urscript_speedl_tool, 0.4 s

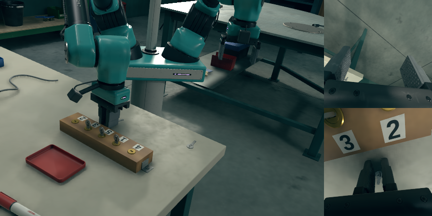R -96 427 731, -1 100 -1, -77 0 64, 16. L 277 282 970, 0 100 0, 100 0 -7, 94. Camera 1289, 5 45 89, 99 -12 0

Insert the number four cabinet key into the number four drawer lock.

speedl(in_tool([0.015, -0.037, -0.080, -0.05, 0.64, -0.10]), a=5) # right
rq_move(230) # right
speedl(in_tool([0.000, 0.000, 0.000, 0.00, 0.00, 0.00]), a=5) # left
rq_move(0) # left
